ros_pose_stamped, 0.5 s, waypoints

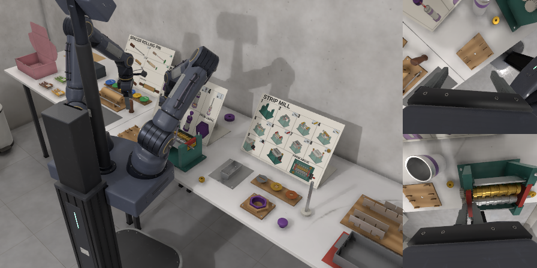R 363 -45 157, -21 4 -98, -21 -98 0, 11. L 381 199 197, 0 -1 -100, -84 -54 0, 102. Base. Camera -879 -945 1148, 71 41 -57, 50 -87 0
right_pose: {position: {x: 0.3630, y: -0.0451, z: 0.1570}, orientation: {x: -0.989, y: 0.103, z: 0.107, w: 0.010}}
right_gripper: {position: 0.0108}
left_pose: {position: {x: 0.3813, y: 0.1989, z: 0.1966}, orientation: {x: 0.877, y: -0.480, z: 0.001, w: 0.002}}
left_gripper: {position: 0.1018}
base: {forward: 0.0000, left: 0.0000, turn_left: 0.000}

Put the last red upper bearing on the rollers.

right_pose: {position: {x: 0.3632, y: -0.0455, z: 0.1438}, orientation: {x: -0.988, y: 0.108, z: 0.106, w: 0.011}}
right_gripper: {position: 0.0000}
base: {forward: 0.0001, left: 0.0000, turn_left: 0.001}
